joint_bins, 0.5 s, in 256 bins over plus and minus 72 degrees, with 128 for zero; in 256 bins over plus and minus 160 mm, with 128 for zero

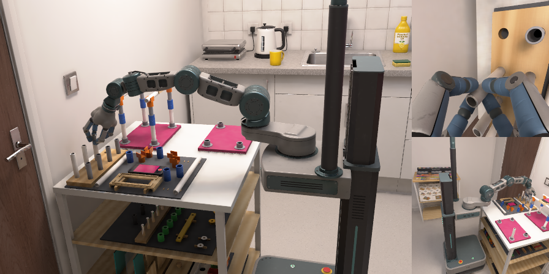R joints 15 -22 62 42 4 45 -131, 888 30 922, 52 2 -85, -61 71 -36, 15, tips 0 -17 156, 16 0 156, 0 17 156, -18 0 157. Torso joints 575. Base. Camera -64 1465 1578, 28 -88 -38, -96 -29 -6

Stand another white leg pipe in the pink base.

139 114 99 154 133 138 134 0 128 128 128 127 128 127 128 127 127 128 128 128 128 128 128 128
